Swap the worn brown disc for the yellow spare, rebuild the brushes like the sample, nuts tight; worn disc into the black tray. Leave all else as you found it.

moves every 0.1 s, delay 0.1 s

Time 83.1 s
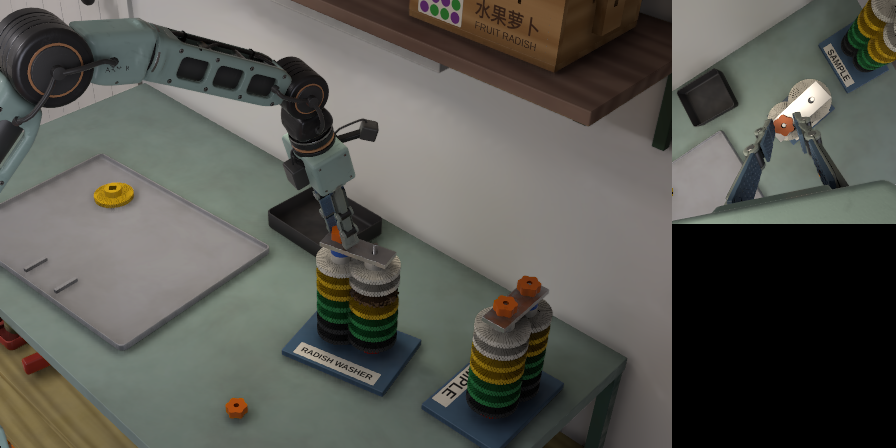C536 R500715547521596518558503418033e417615490

R502500500497461496500
R502500500497461495500
R501501500497461495500
R501501500498461494500e512506490
R501501500499461494500
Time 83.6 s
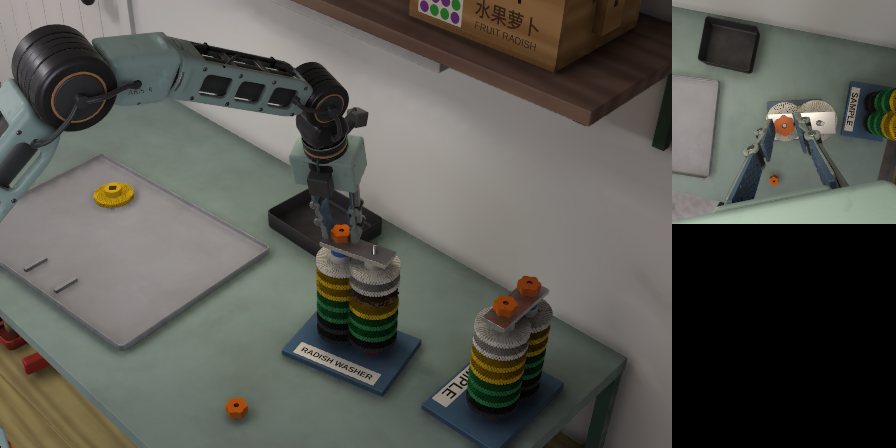C536 R500714547511596525597496475033e425617482

R502501500499461494500
R501501500499461494500
R501501500499462494500
R501500500500462494500
R501500500501461494500
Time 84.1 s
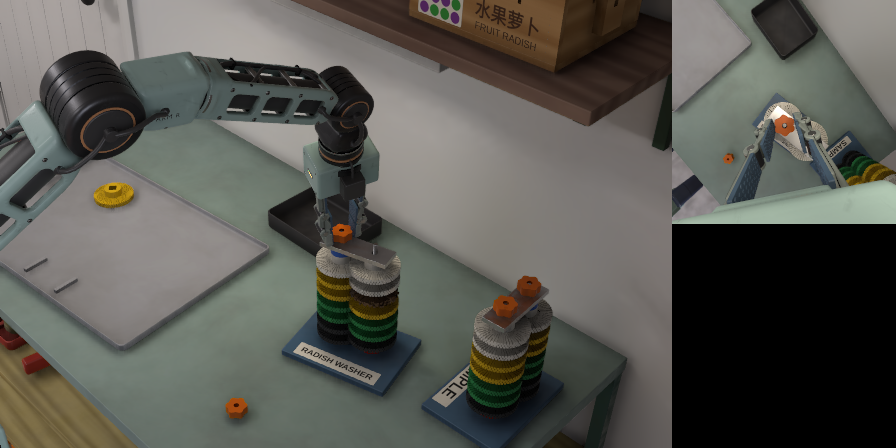C536 R500715547499596527589488544033e433623478

R501500500501463494500
R500500500502469495500
R500500500502478496507
R500500500501488497500
hold
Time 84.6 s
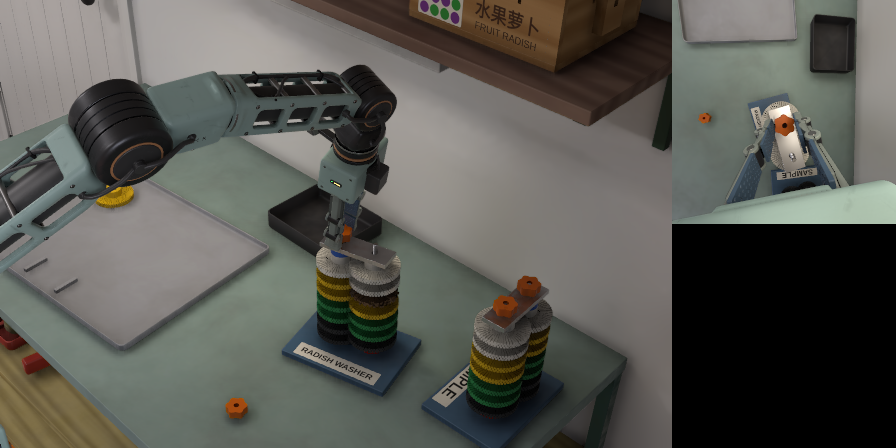C536 R500715546490596525547482586034e439630476

hold
R500501499501500500500
hold
hold
hold
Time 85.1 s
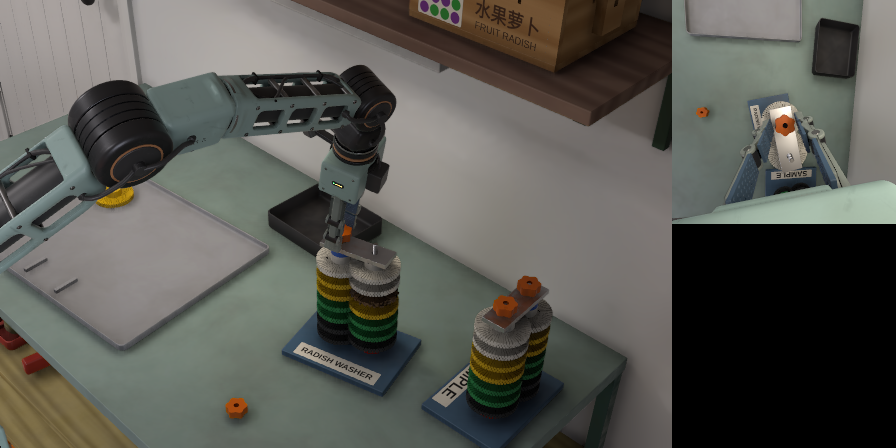C536 R500714546490596526544481588040e439630476

R500500501499510501500
R500500501499522502500
R500500501499532504500
R500500501500540505500
R500500501500543505500
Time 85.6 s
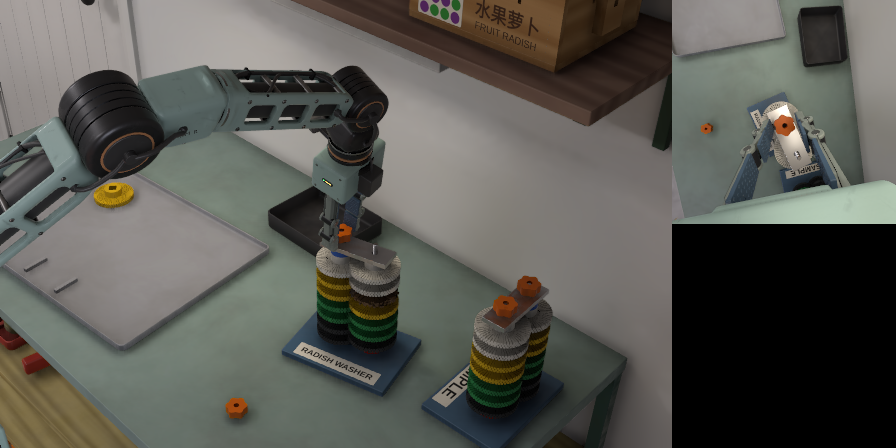C536 R500715546495596527568484572041e436626476

R500499501500544505500
R500499501500545505500
R501499500501544505500
R500499500502544505500
R500500500502545505500
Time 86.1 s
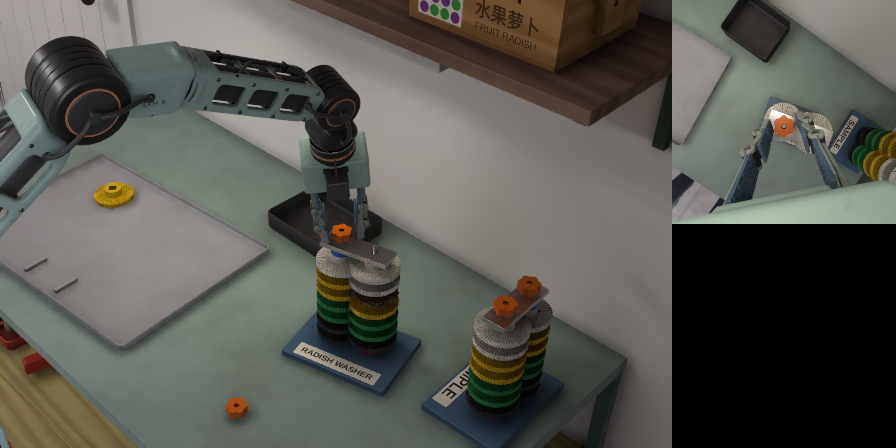C536 R500715547508596526600492499041e427618480

R500500501502545504500
R500500501503545504500
R500499500504545504500
R501499500504545503500
R500500500504544503500
